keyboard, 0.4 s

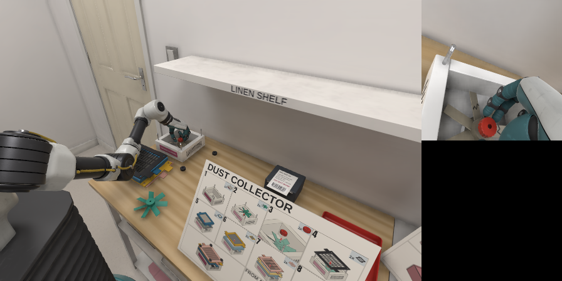R -165 586 904, -1 100 1, 87 1 50, 30, tips 15 24 124, 24 69 126, 6 69 125, -10 41 66, -21 39 59. Base. Camera 647, -1 55 83, 100 1 0

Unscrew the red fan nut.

> r1 w1 e25 x11 thumb 0 5 0 index 0 -5 0
